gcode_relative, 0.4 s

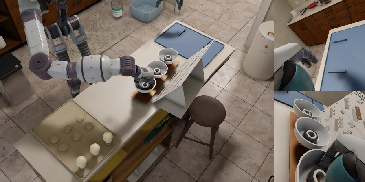R 781 90 89, 0 0 -100, 20 98 0, 34, tips 20 21 153, 22 95 155, 9 55 81. L 382 612 195, 0 0 -100, -71 -71 0, 119, tips 22 22 148, 30 -138 149, 6 -138 150. Camera 1557 -551 1267, -50 38 -78, 60 80 0

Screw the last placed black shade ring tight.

T1 G91 G1 X0.4 Y-0.6 Z-0.1 A0.0 B0.0 C38.1 S33.3
T1 M100 (thumb) 1.2 0.6 -0.1
T1 M100 (index) 0.0 -1.2 0.0
T1 M100 (middle) 0.0 -1.0 7.8
T2 G91 G1 X-0.1 Y0.1 Z0.0
